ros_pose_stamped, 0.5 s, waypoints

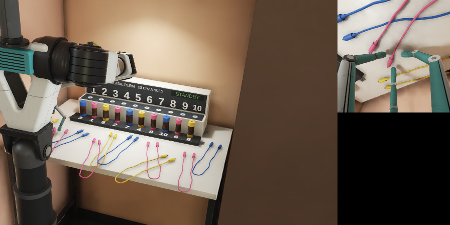R 464 197 20, 25 4 -97, -29 96 -3, 43, tips 0 -28 199, 24 13 199, -25 14 199. Base. Camera -886 -646 864, 88 19 -43, 25 -97 8
pose: {position: {x: 0.4638, y: 0.1971, z: 0.0199}, orientation: {x: -0.149, y: 0.980, z: 0.002, w: 0.130}}
gripper: {position: 0.0432}
thumb: {thumb_x: 0.0000, thumb_y: -0.0282, thumb_z: 0.1990}
index: {index_x: 0.0241, index_y: 0.0134, index_z: 0.1993}
middle: {middle_x: -0.0246, middle_y: 0.0139, middle_z: 0.1994}
base: {forward: 0.0000, left: 0.0000, turn_left: 0.000}

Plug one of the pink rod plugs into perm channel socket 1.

pose: {position: {x: 0.4640, y: 0.1968, z: 0.0364}, orientation: {x: -0.149, y: 0.980, z: 0.002, w: 0.130}}
gripper: {position: 0.0443}
thumb: {thumb_x: 0.0000, thumb_y: -0.0285, thumb_z: 0.1990}
index: {index_x: 0.0248, index_y: 0.0140, index_z: 0.1994}
middle: {middle_x: -0.0255, middle_y: 0.0142, middle_z: 0.1995}
base: {forward: 0.0000, left: -0.0001, turn_left: 0.000}
